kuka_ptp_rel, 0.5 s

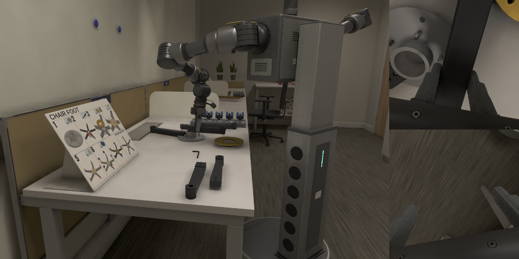R joints 26 114 -40 119 -69 13 108, 258 -608 309, 0 0 -100, 0 100 0, 110. L joints 80 31 -116 115 -71 -25 -121, 414 253 76, 6 11 -99, -92 40 -1, 37. Torso joints 795. Base. Camera -790 1123 429, 79 -56 -24, -58 -82 0

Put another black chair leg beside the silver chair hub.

R: PTP_REL {A1 -0.05, A2 -0.10, A3 0.04, A4 0.01, A5 -0.03, A6 -0.09, A7 0.06}
L: PTP_REL {A1 2.09, A2 -6.84, A3 -2.76, A4 -1.53, A5 1.30, A6 2.16, A7 1.92}
L: GRIP(0.0)
